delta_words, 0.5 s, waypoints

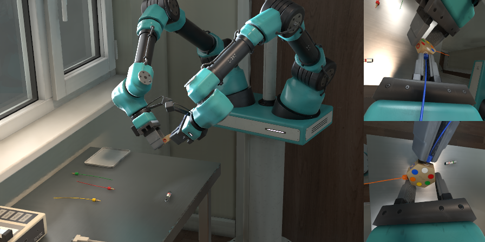R -87 715 1788, 53 77 -36, -18 -31 -93, 45. L -30 688 1771, -62 65 44, 27 -34 90, 8. Camera 1611, -1 34 94, 100 2 0

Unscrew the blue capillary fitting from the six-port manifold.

R right 0 tipaway 0 close 10 L left 2 up 9 away 10 tipaway 36 ccw 38 tipright 25 close 8
